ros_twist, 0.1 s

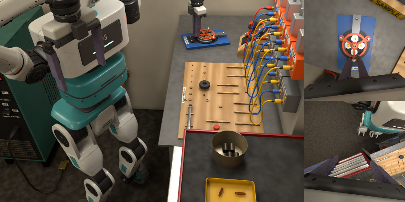R 330 -230 450, 0 0 -100, 0 100 0, 128. L 99 689 57, 0 0 -100, 85 -52 0, 21. Base. Camera 944 -629 954, -51 55 -66, 77 63 -7

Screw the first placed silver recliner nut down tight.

right_twist: {linear: {x: 0.000, y: 0.000, z: 0.000}, angular: {x: 0.00, y: 0.00, z: 0.00}}
right_gripper: {position: 0.128}
left_twist: {linear: {x: 0.000, y: 0.000, z: 0.000}, angular: {x: 0.00, y: 0.00, z: 2.09}}
left_gripper: {position: 0.021}
cmd_vel: {linear: {x: 0.000, y: 0.000}, angular: {z: 0.00}}
